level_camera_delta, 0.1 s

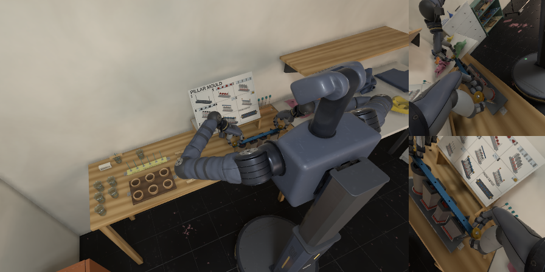R 376 944 939, 1 100 0, -69 1 73, 27, tips 14 26 124, 23 68 125, 6 68 125, -11 43 56, -22 42 51. L 95 942 829, -1 100 0, -99 -1 -13, 27, tips 16 -27 124, 24 -67 125, 6 -69 125, -10 -43 56, -22 -42 51. Base. Camera 1097, -6 72 69, 100 8 0

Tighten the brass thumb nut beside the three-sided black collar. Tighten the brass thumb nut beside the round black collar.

R501500502500460500501t500500500i500500500m500499500r500499504l500499502 L501500500500453500499t500499500i500501500m500501500r500500500l500500501 B500500500
